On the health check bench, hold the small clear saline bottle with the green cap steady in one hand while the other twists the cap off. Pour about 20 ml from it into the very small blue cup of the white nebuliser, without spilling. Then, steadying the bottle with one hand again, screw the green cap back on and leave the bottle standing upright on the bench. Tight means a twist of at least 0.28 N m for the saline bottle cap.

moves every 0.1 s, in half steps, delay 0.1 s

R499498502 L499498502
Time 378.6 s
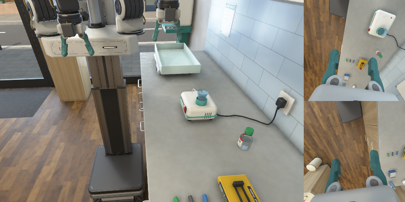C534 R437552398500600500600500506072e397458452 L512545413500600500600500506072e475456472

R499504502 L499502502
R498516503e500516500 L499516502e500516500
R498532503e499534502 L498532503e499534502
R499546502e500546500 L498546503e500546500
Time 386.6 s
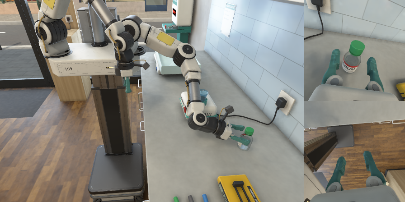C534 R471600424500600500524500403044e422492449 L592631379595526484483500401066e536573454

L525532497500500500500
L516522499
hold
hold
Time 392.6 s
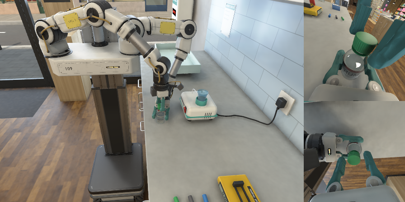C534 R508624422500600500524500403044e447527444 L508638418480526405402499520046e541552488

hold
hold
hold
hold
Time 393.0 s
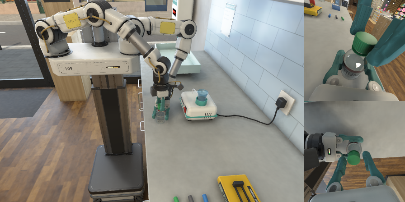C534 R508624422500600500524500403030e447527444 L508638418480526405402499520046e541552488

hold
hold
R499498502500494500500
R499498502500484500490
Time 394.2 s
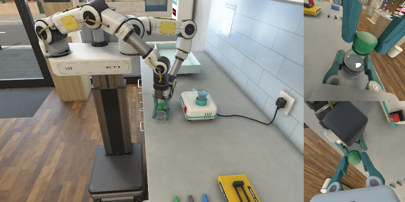C534 R509624422501600500597499475028e445527439 L508638418479526406402500521046e541552487

R496498502500382503500
R496498502500384503500
R496498502499382502500
R496498502500382500500
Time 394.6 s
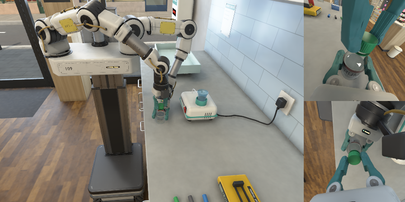C534 R509623422501600500585499553028e444528435 L507637418479525406402500521046e541552487

R496498502499382502500e491516476
R494498501499382502500
R494496501499382502500e497510488
R496496499499382502500e502502501 L500498500
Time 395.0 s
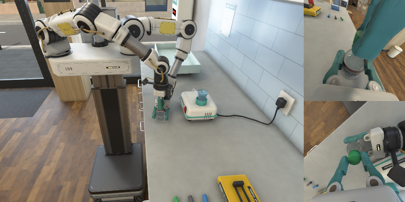C534 R509623422501600500519500598028e441529431 L507637418479525406402500521046e541552487

R496496502499382502500
R496496502499382502500e502500504
R494496501499382502500e505500506
R496496499499380502500
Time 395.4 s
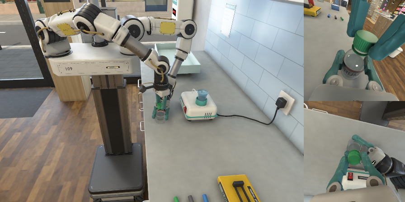C534 R509623422501600500441500581028e441530430 L507637417479526406402500521046e541552487

R496496499499384502500e502502504
R496494499499382502500
R497494500498382499500e504496505
R497494500498382499500
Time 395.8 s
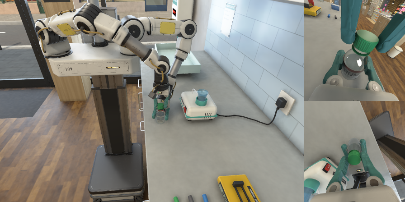C534 R508623422500600500401500512028e441530430 L507637417479526406402500521046e541552487

R497494500500394500500e504498505
R497494500499412502500
R497496500500440500500
R497498500498470499500
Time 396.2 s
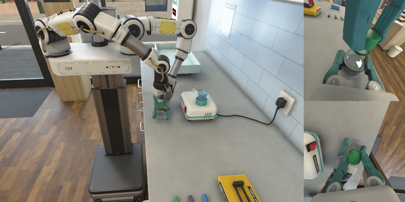C534 R508622422500600500415500447028e441529430 L508638418479526406402500521046e541552487

L497498500500498500500
hold
hold
R499492502
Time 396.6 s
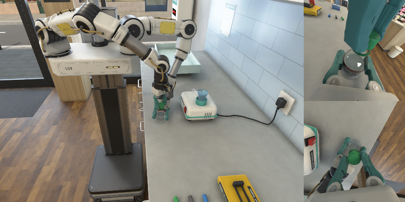C534 R508622422500600500419500441028e441529430 L508638417480526405402500520046e541552487

R499484502 L499496502
R497472500e500484507 L499494502
R496464502e499474514 L498492506
R496458502e499472517 L499484517500494500500
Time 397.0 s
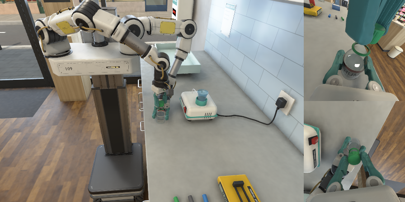C534 R508619422501600500419500441028e441527430 L508637418480526405402500520046e541552487

R498460503e497476513 L502478534500488500500
R497468500e497484508 L509470560500480500500
R496478502e499490504 L521462581499474502500e488456536
R497488500e502496504 L535450590498472499500e488440526
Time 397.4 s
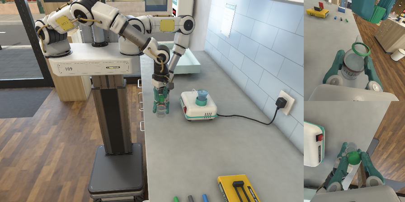C534 R508612422501600500419500441028e440522433 L509633426490526404401499510046e539548493

L548440585500472497500e488428509
L562430570499474494500e484416505
L573424553499476489500e478410499
R497498500 L580420536500480480500e479408479
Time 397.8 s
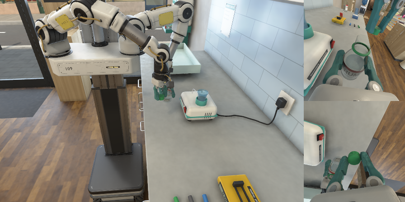C534 R508611422500600500419500441028e440521433 L520620442508527404400502492046e537533496

L589418523502484474500e474410468
L594420506503488470500e470416470
L598424494503490467500e467428474
L601432484504494465500e471440472
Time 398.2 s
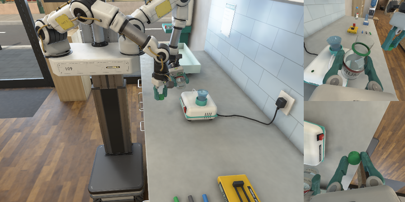C534 R508611422500600500419500441028e440521433 L538605446523526406404519482046e531515492

L602440475506496466500e478456470
L604452463506500466500e490474470
L604468453504504468500e506496472
L599496447504508468500e523526483
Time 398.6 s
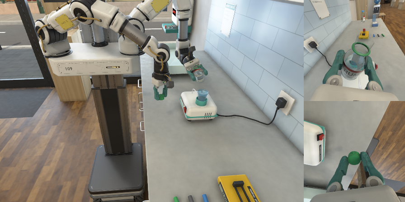C534 R508611422501600500419500441028e440521433 L558595441529523407411541482046e527505486

L588520444504512468500e537550488
L569548447504514468500e547572488
L550560455505514471500
L527556468504510478500
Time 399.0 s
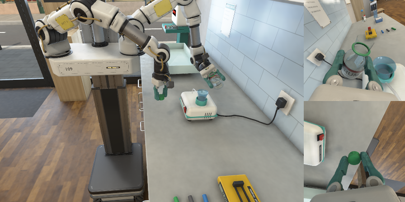C534 R508611422501600500419500441028e439521433 L575600431525520405420559491046e533514483

L512538481503506487500
L502518491500504493500
hold
hold
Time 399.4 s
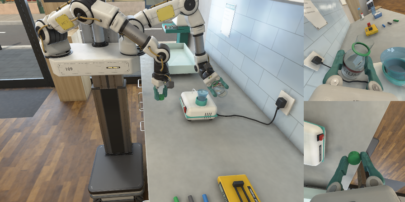C534 R508611422501600500419500441028e439521433 L578607427523519404425566495046e538523481

hold
L497500500501500496500
L496502499500500490500
L493502500501500478500
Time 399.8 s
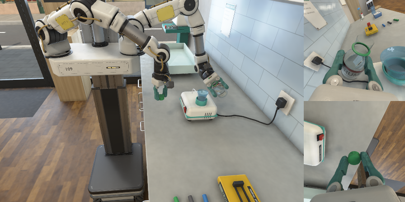C534 R508611422500600500419500441028e439521433 L578608427523519405426568496046e538524481

L492502501502500471500
L489502501502500464500
L490500500502500461500
L493496500502500458500
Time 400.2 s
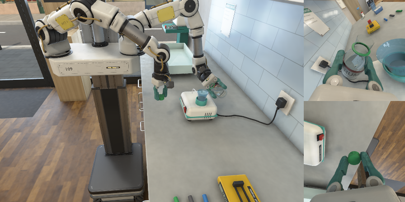C534 R508611422501600500419500441028e439521433 L576609427527515405442581497046e539525482

L497492500502500458500
L497488500501500463500
L497486500503500467500e500506510
L497486500502500471500
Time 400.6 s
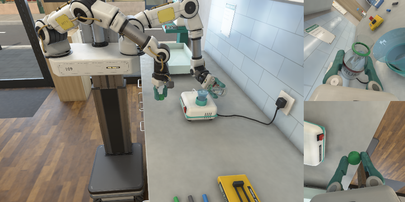C534 R508611422500600500419500441028e439521433 L576607427530509405466594498046e539527483

L498488503502500474500
L497488500500500477500
L497488500500500477500
L497488500501500478500
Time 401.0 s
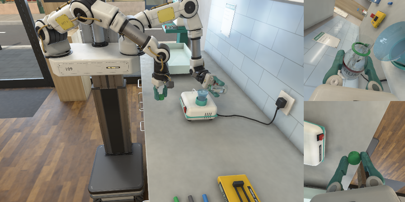C534 R508611422501600500419500441028e439521433 L576605427531504405483599499046e539527484

L496488502502500481500
L497490500500500487500
L497492500499500492500
hold
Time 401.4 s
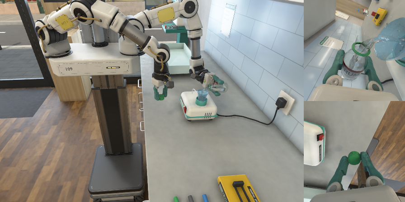C534 R508611422501600500419500441028e439521433 L576604427531501405495600499046e539527484

hold
hold
hold
hold
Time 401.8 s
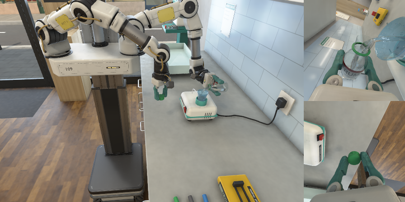C534 R508611422501600500419500441028e439521433 L576604427532501405496600499046e539527484

hold
L497498500
hold
hold
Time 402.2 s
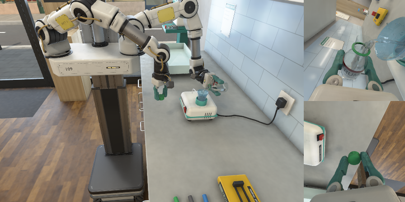C534 R508611422501600500419500441028e439521433 L576604427532501405496600499046e539527484

L497498500500500503500
L497502500501500508500
L497506500499500517500
L499510502498500526500
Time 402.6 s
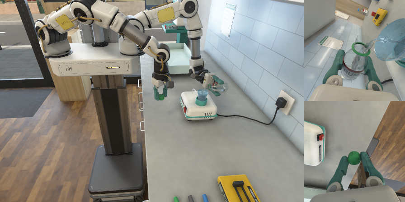C534 R508611422501600500419500441028e439521433 L576604427531502405492600500046e539527484

L499512502497500533500
L497514500498500539500
L497512500498500542500
L497510500498500542500
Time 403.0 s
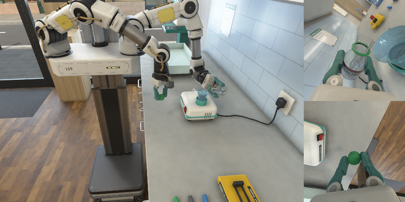C534 R508611422501600500419500441028e439521433 L576607427530508405468595498046e539527483

L499506502498500539500
L502504501498500539500
L503498502497500540500
L504496501498500539500e498492499
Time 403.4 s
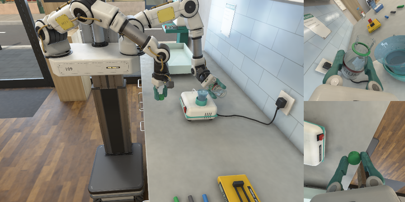C534 R508611422501600500419500441028e439521433 L576609427527514405443582496046e539526482

L504494501499500534500
L503494502499500524500
L502496501501500516500
L499496502500500507500
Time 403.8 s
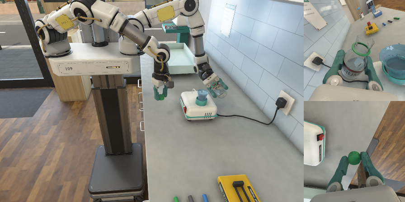C534 R508611422501600500419500441028e440521433 L577608427523519405427568495046e538524481

hold
hold
L497498500500500500500
hold
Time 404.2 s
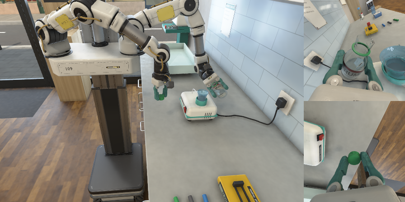C534 R508611422501600500419500441028e440521433 L578608427523519405425566495046e538524481

hold
hold
hold
hold
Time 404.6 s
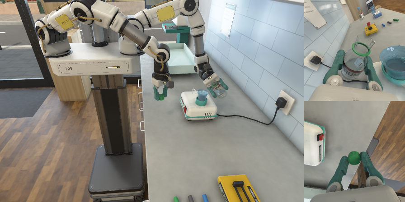C534 R508611422501600500419500441028e440521433 L578608427523519405425566496046e538524481

hold
hold
hold
hold
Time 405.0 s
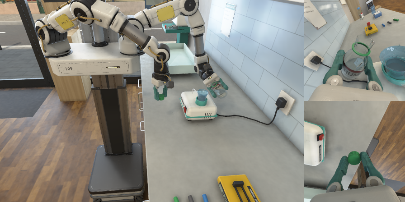C534 R508611422501600500419500441028e440521433 L578608427523519405425566496046e538524481

hold
hold
hold
hold
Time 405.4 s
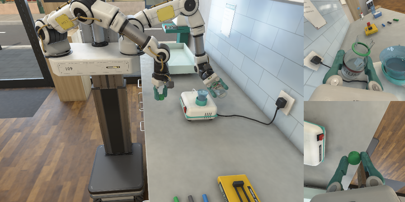C534 R508611422501600500419500441028e440521433 L578608427523519405425566496046e538524481

L496486505500498503500
L491472511500494507500
L482448524499490514500
L469432534497486520500
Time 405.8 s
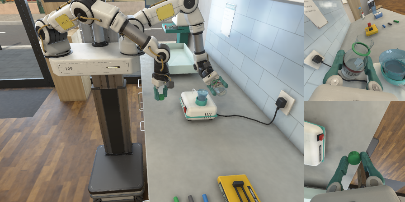C534 R508611422500600500419500441028e440521433 L577605428525520405423564493046e537521481

L450432545495486526500
L433444552492486530500
L414470553492490530500e461456525
L405496551494492531500e474478531
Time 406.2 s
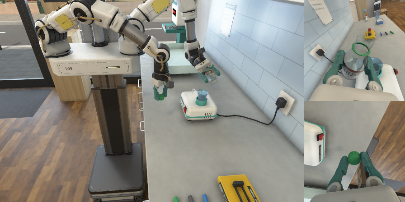C534 R508611422500600500419500441028e440521433 L566593437531523408414549483046e529507484

L399522543492496530500e493504532
L398540535492498530500e510526530
L398556525494502531500e522546530
L399564516494506531500e530558530
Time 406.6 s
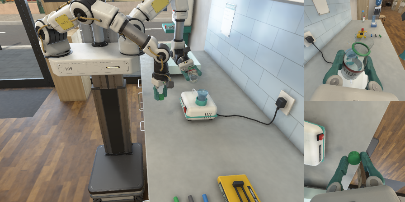C534 R508611422501600500419500441028e440521433 L547598446529524408407530478046e526506490

L402570506494510531500e535574527
L404574494494512531500e538584519
L409576481497516528500e539592505
L412578467499520522500e536596495
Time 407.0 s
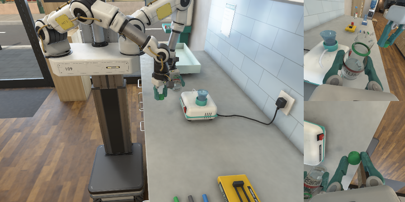C534 R508611422501600500419500441028e440521433 L528613446519525405402509483046e532520496

L421574452501524516500e531590483
L430568436501526508500e526584472
L443560423502528504500
L454550415502530501500
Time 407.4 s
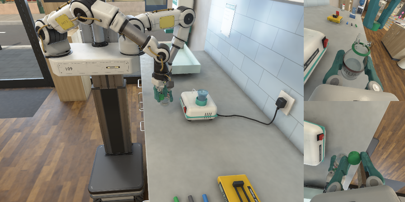C534 R508611422501600499419500441028e440521433 L514627436501525403400499499046e539539493

L467540414503528500500
L479530426501524498500
R497504500 L489522451501516498500
R497512500 L495516476501510498500
